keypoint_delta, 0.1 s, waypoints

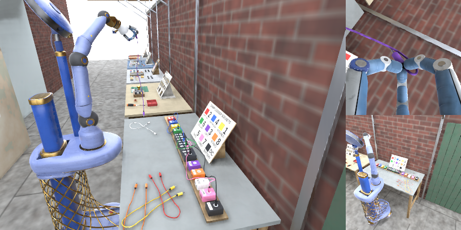R -254 22 1528, 62 40 67, 39 -90 19, 3, tips 0 -11 129, 10 4 135, -6 1 132. Base. Camera 1618, -1 38 92, 100 2 0

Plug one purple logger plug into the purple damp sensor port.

R500500500498504500501496501t500508495i480491481m519492484 B500500500
